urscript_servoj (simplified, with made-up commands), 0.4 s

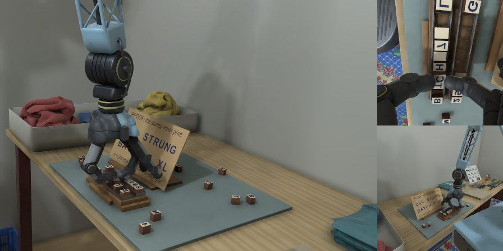R joints 27 34 21 137 -49 10 24, 515 -17 59, 9 2 -100, 96 25 9, 12, tips 0 -19 158, 30 100 174, 0 16 161, -30 104 173. Torso joints 514. Base. Camera 288 -922 443, 40 88 -25, 92 -39 8
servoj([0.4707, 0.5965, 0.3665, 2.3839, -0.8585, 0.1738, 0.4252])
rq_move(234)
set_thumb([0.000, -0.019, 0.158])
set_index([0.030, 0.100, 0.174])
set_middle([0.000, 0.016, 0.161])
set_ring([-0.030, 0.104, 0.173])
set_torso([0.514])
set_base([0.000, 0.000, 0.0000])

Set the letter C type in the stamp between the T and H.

servoj([0.4406, 0.6103, 0.3332, 2.3812, -0.8768, 0.1519, 0.4458])
rq_move(255)
set_thumb([0.000, -0.016, 0.156])
set_middle([0.000, 0.012, 0.159])
set_ring([-0.030, 0.110, 0.169])
